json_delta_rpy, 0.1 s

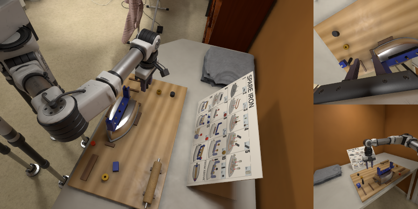R 639 155 148, -1 1 -100, -20 -98 0, 38. Base. Camera 786 -374 752, -10 59 -80, 96 27 7

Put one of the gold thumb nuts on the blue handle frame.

{"arm": {"position": {"x": 6.5, "y": 11.5, "z": -5.4}, "rotation": {"roll": -0.2, "pitch": -0.1, "yaw": 7.1}}}
